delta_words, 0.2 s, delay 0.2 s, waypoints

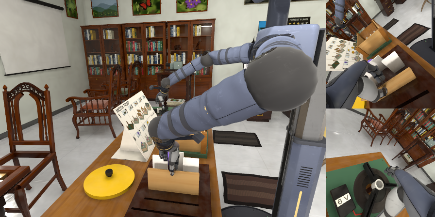R -32 419 1389, 0 100 -1, -32 1 95, 96, tips 15 -32 111, 21 125 111, 4 125 113, -12 126 109, -30 121 88. L 25 405 579, 0 100 0, -20 0 -98, 19, tips 15 -30 125, 23 -64 126, 6 -64 126, -10 -40 66, -22 -39 59. Base. Camera 501, -1 30 95, 100 2 0

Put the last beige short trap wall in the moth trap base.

R right 0 cw 1t500500499i500500500m500501501r500500500l501500500 L down 19 tipaway 0 close 17t500490500i500510500m500510500r500500500l500500500 B501500500
